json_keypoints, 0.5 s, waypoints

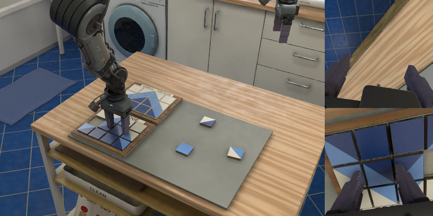R -130 -220 48, 0 0 -100, -87 49 0, 54. L 451 106 253, 0 0 -100, 0 -100 0, 94. Base. Camera 58 -1202 849, -3 81 -59, 100 4 0
{"right": {"points": [-130.4, -219.9, 168.0, -98.2, -238.2, 48.0, -162.6, -201.7, 47.9]}, "left": {"points": [451.0, 105.7, 372.6, 451.0, 48.7, 252.6, 451.0, 162.7, 252.6]}, "base": [0.0, 0.0, 0.000]}

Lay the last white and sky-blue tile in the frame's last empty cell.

{"right": {"points": [46.1, -258.7, 184.1, 82.6, -275.9, 64.2, 10.0, -242.2, 64.0]}, "left": {"points": [451.1, 105.6, 372.7, 451.1, 48.6, 252.7, 451.1, 162.6, 252.6]}, "base": [-0.1, 0.0, 0.000]}
